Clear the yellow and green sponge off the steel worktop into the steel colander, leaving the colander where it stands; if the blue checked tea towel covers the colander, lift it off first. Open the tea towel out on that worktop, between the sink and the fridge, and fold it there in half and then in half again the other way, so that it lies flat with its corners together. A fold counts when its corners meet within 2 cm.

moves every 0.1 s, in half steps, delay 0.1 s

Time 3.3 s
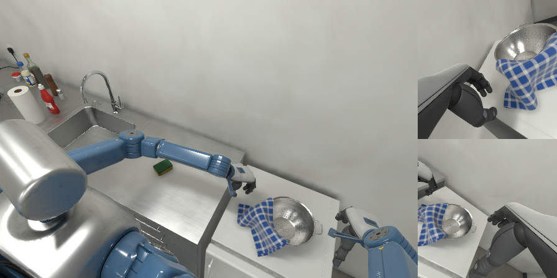C546 R615700326500600499546501589136t521485675i530648677m506649678r482650673l460647646e534586231 L547756404500600501408500461045t522466676i534400678m509400677r486443593l470444584e414705437

L503520488e512476501
Le506490500
hold
L496498500
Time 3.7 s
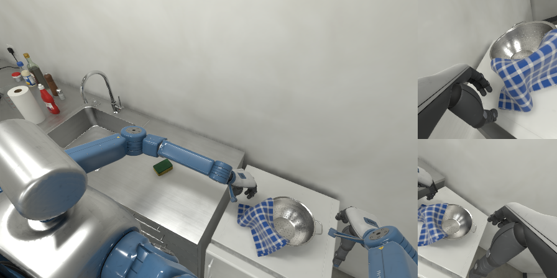C546 R615700326500600499546501589136t521485675i530648677m506649678r482650673l460647646e534586231 L548760402501600501408501461050t522469676i534398678m509398678r486443594l470444585e416700437

hold
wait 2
L494496498
hold
L496496498
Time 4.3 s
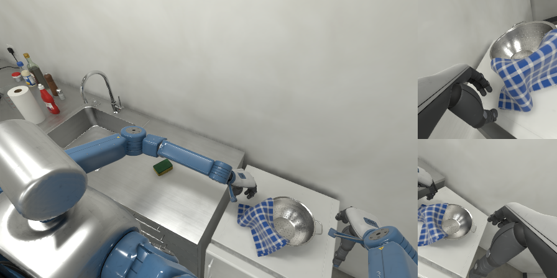C546 R616700326500600499546501589136t521485675i530648677m506649678r482650673l460647646e534586231 L548760402501600500408501460050t522469676i534398678m509398678r486443594l470444585e416700437

hold
hold
L498502496500494498500t500498500i500502499m500502500
L498506494500486498500t500497500m500501500r500500499l500500499
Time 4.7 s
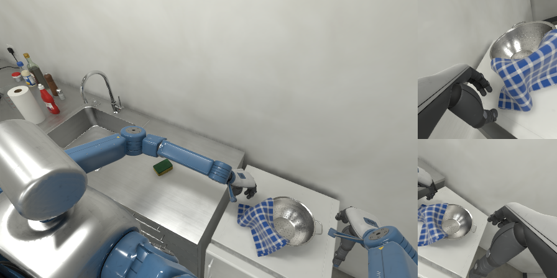C546 R615700326500600499546501589136t521485675i530648677m506649678r482650673l460647646e534586231 L548760402501600500408501460050t522469676i534398678m509398678r486443594l470444585e416700437

L498512490500478500500t500491499i500505499m500504499r500499497l500500497
L500516490500470500500t500501500i500499500m500499500r499500500l500501500
L499520488502466500500t500495499i500502500m500503499r500500499l500500499
L499520486502464502500t500504501i500499501m500500501r500500502l500500502e536514462
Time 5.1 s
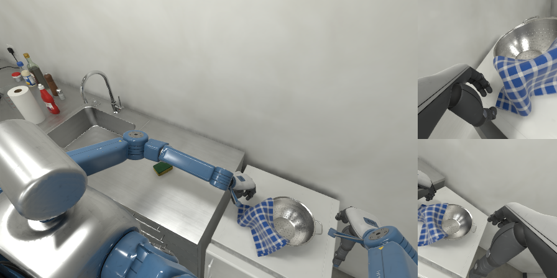C546 R615700326500600499546501589136t521485675i530648677m506649678r482650673l460647646e534586231 L548763400502600500417501444044t522465676i534401677m509400677r486443593l470445584e419704434

L499520486502464502500t500502501m500500501e538512460
L499522486502464500500e538518456
L499522488502464500500e536520454
L499520488502464502500e538518450
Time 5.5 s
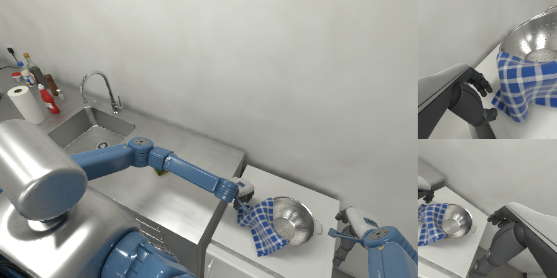C546 R616700326500600499546501589136t521485675i530648677m506649678r482650673l460647646e534586231 L548768397501600500435501424046t521467677i534400678m509400678r486443594l470445585e425708427

L499520488502466502500e538516450
L500518490502468500500e534514454
L500518492502476500500
L502518492500486500500
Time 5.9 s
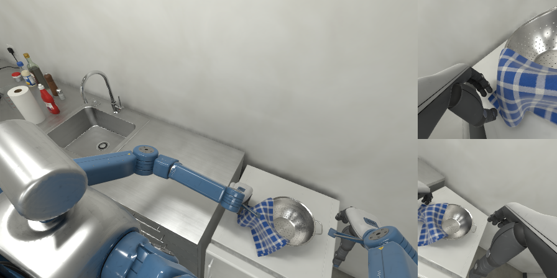C546 R616700326500600499546501589136t521485675i530648677m506649678r482650673l460647646e534586231 L549773395501600501456501410046t521467677i534400678m509400678r486443594l470445585e431712418

L502520494
L502524494
L504526494
L506526494
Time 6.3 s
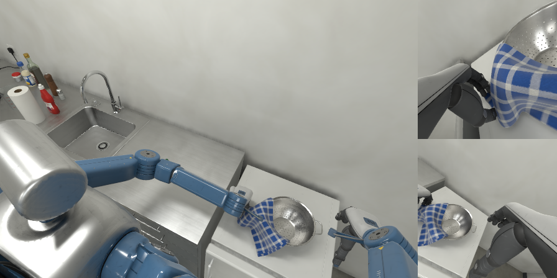C546 R615700326500600499546501589136t521485675i530648677m506649678r482650673l460647646e534586231 L550779394501600501459501409046t521467677i534400678m509400678r486443594l470445585e433715413

L504524494
L502522496
L500514498i500499500
hold
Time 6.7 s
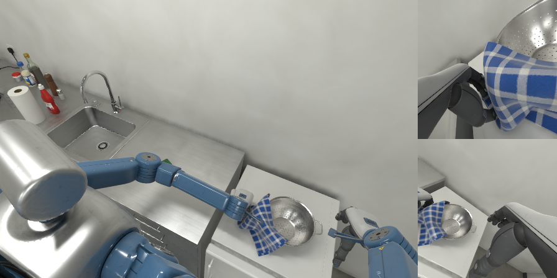C546 R615700326500600499546501589136t521485675i530648677m506649678r482650673l460647646e534586231 L551783393501600501459501409045t521467677i534401678m509400678r486443594l470445585e434716411

hold
hold
hold
hold
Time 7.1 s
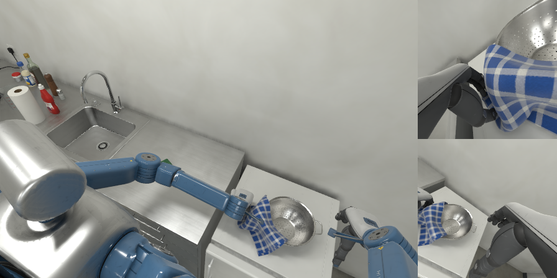C546 R615700326500600499546501589136t521485675i530648677m506649678r482650673l460647646e534586231 L552783393501600500459501409046t520467677i534400678m509400678r486443594l470445585e434716411

Lt502500500
Li500499500
Lm501499501
Lt502501500
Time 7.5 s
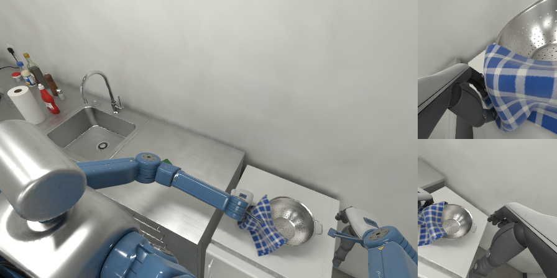C546 R615700326500600499546501589136t521485675i530648677m506649678r482650673l460647646e534586231 L552783393501600501459501409046t521467676i533400678m509400678r486443594l470445585e434716411

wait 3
Lt503500501m500498501
Lt501498501i500503500m500502501
Lt501496500i500505500m500504500
Lt501495500m500505500
Lt501495500i500505500m500505500
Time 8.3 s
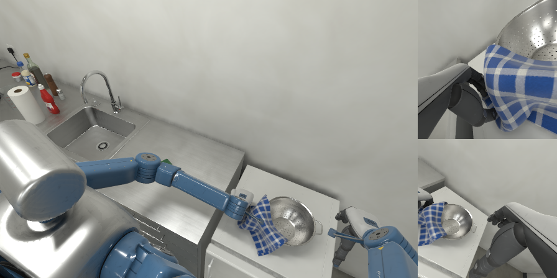C546 R615700326500600499546501589136t521485675i530648677m506649678r482650673l460647646e534586231 L552783393501600500459501409043t521467677i533402678m509402678r486443594l470445585e434716411

L496510500t501495500i500505500m500504500
L496510500502498500500t501495500i500505500m500504500
Lt501499500i500505500m500504500
Lt501500500i500505500m500504501
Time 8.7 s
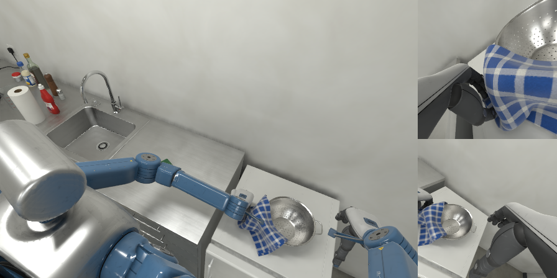C546 R615700326500600499546501589136t521485675i530648677m506649678r482650673l460647646e534586231 L552783393500600500459500409035t520464677i534408678m509407677r486443594l470445585e434716411

Li500505500m500504501
Li500506500m500504500
Li500506500m500505500
Li500506500m500505500
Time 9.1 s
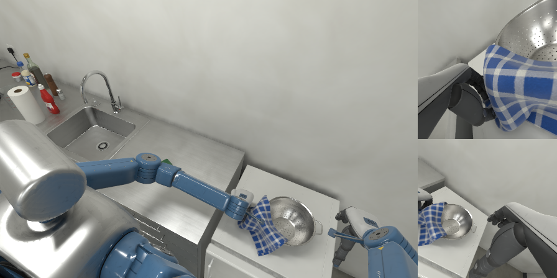C546 R615700326500600499546501589136t521485675i530648677m506649678r482650673l460647646e534586231 L552783393500600501460501408031t520465677i534414678m509412678r486443594l470445585e434716411

Li500506500
Li500506500m500505500
Li500507499m500505500
Li500507499
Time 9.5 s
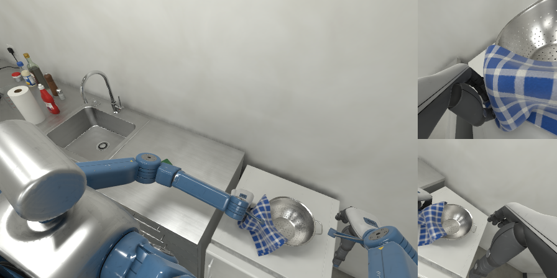C546 R615700326500600499546501589136t521485675i530648677m506649678r482650673l460647646e534586231 L552783393500600501460501408024t520465677i534422679m509418678r486443594l470445585e434716411

Li500506500m500505500
Li500505500m500505500
Li500504499
Lm499505500
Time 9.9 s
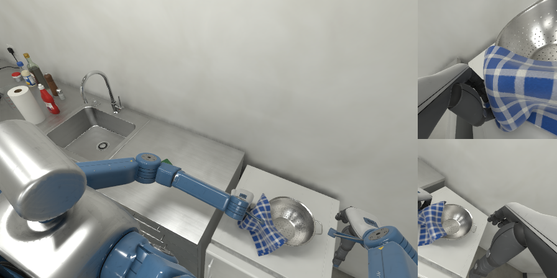C546 R615700326500600499546501589136t521485675i530648677m506649678r482650673l460647646e534586231 L552783393500600501460501408019t520465677i534428679m509422678r486443594l470445585e434716411

Lm499505500
Lm500505500
Lt501491499i499501500m500501499
Lt502478495i497507497m499506496r500500497l501500497
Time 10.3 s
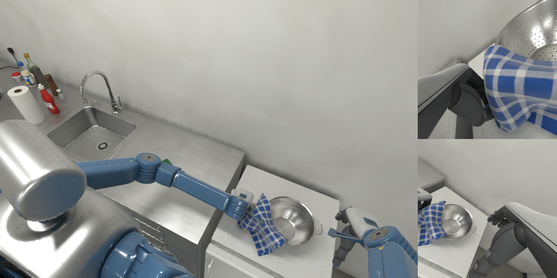C546 R615700326500600499546501589136t521485675i530648677m506649678r482650673l460647646e534586231 L552783393500600501460501408015t520465677i534430678m509427678r486443594l470445585e434716411

Lt503465491i496513495m499512493r500500496l501499496
Lt504464489i496515494m499515493r500500496
Li496514494r500500496l501499496
Lt503467488m497514493r500500496
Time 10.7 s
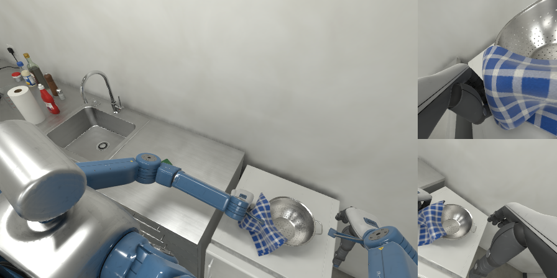C546 R615700326500600499546501589136t521485675i530648677m506649678r482650673l460647646e534586231 L552783393500600501460501409004t521456676i534433677m510430676r486443590l470444581e434716410

Lt503465488m497515493r500500496l501499497
Lr500499496l500499497
Lr500499496l500499497
Lm504511494r499499496l500499497
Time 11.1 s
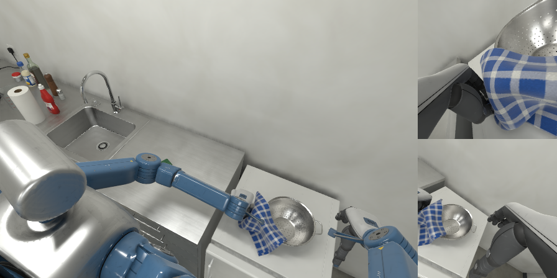C546 R615700326500600499546501589136t521485675i530648677m506649678r482650673l460647646e534586231 L552783393500600501460501409002t522456676i534433677m504434676r486442585l470442577e434716411

Lr499499496l500499497
Lm502512493l500499497
Lt502464488r500498498l500499498
hold
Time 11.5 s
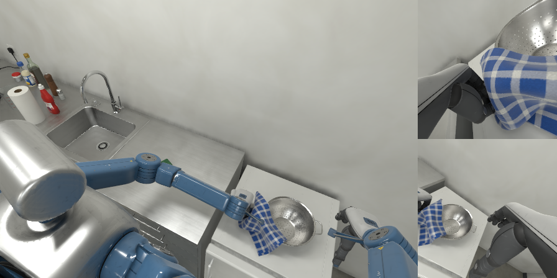C546 R615699326500600499546501589136t521485675i530648677m506649678r482650673l460647646e534586231 L551783393500600501460501409002t523456676i535432677m511433676r486441581l469441573e434716411

Lr500498499
Lt502464487m496513493r499498499
R498496500
R498490500e508498502 L498502500e506490496
R498480498e508488502 L498490500e506478496
R498466498e508474502 L498476500e504468494
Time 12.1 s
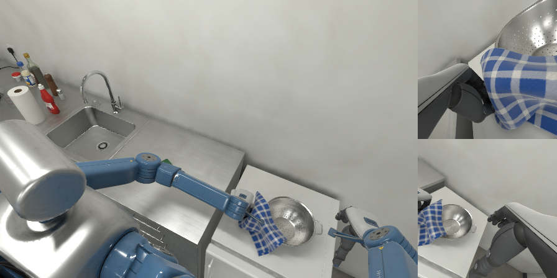C546 R615699326500600499546501589136t521485675i530648677m506649678r482650673l460647646e534585231 L551782393500600501460501409002t523455677i535432678m511433676r485439580l469440572e434715411

R496454498e508466502 L496460498e504462494
R494444498e506462502 L496444498e504456496
R494446498e508464502 L496446498e506456496
R496452498e510466504 L496452500e506456494
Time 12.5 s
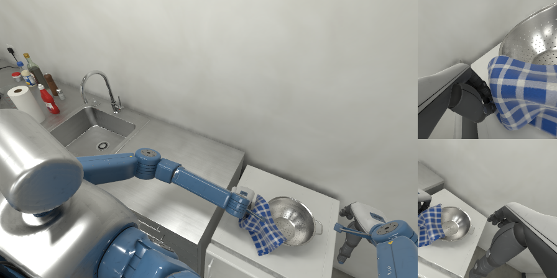C546 R616690326500600499546501589136t521485675i530648677m506649678r482650673l460647646e533577231 L552775393501600501460501408002t523455677i535432678m511433677r485439580l469440572e434708411

R498458500e512466503 L498458500e506458494
R498462500e512468503 L498460500e506458494
R496460498e512468503 L498458498e506460494
R496460498e512468503 L496458498e504460494
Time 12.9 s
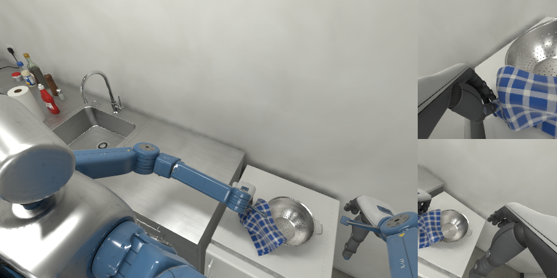C546 R616680326500600499546501589136t521485675i530648677m506649678r482650673l460647646e533566231 L552765393501600501460501408002t523455677i535432678m511433677r485439580l469440572e434697411

R496456498e512466503 L496458498e506460494
R496456498e512466503 L496458500e506458494
R496456498e512466503 L498456500e506458492
R496456500e512466503 L498454500e506458494
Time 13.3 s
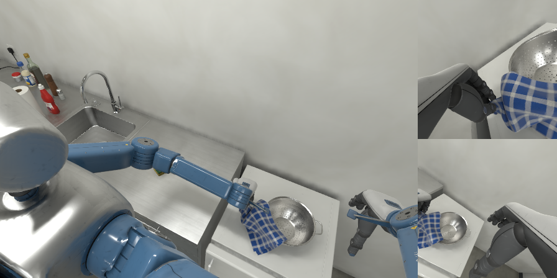C546 R616671326500600499546501589136t521485675i530648677m506649678r482650673l460647646e533558231 L551756393501600501460501408002t523455677i535432678m511433677r485439580l469440572e434688411

R496458500e512468503 L498458498e506458494
R496456498e512468503 L496458498e506458494
R496456498e512466503 L496456498e506458494
R496458498e512466503 L496458498e506460492
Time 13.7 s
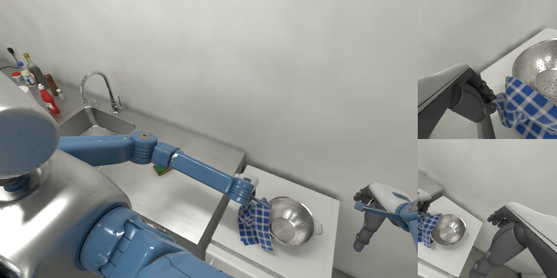C546 R616664326500600499546501589136t521485675i530648677m506649678r482650673l460647646e533551231 L552748393501600501460501408002t523455677i535432678m511433676r485439580l469440572e434681411

R496466498e516470505 L496466498e506462490
R496478498e516482505 L498478498e506472490
hold
R496498500 L498498500
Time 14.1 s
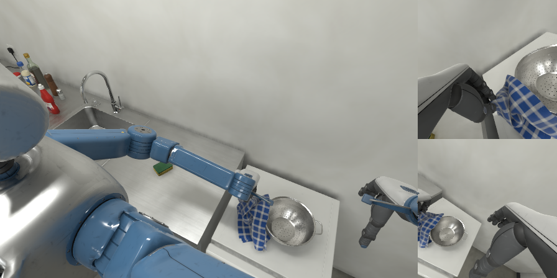C546 R616657326500600499546501589136t521485675i530648677m506649678r482650673l460647646e534543231 L551742393501600501460501408002t523455677i535432678m511433676r485439580l469440572e434674411

hold
hold
hold
hold
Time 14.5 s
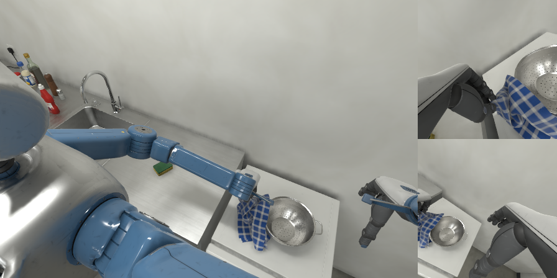C546 R616657326500600499546501589136t521485675i530648677m506649678r482650673l460647646e534543231 L552742393500600501460501408002t523455677i535432678m511433676r485439580l469440572e434674411

L494478502500504500500
L490456504500506500500
L488432509502508498500
L487418513502512498500e494464534
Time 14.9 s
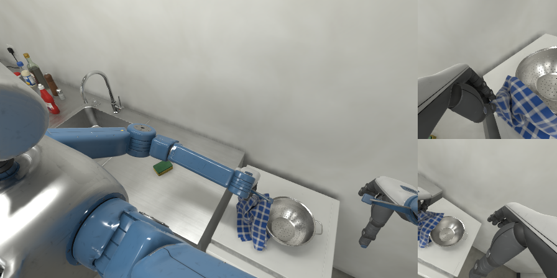C546 R616657326500600499546501589136t521485675i530648677m506649678r482650673l460647646e534543231 L551736394501600501457502410002t523455677i535432678m511433676r485439580l469440572e432671415

L485408515502514498500e494456538
L485406515502514500500e494454536
L485406513502512500500e496456532
L485406515502512500500e498436538
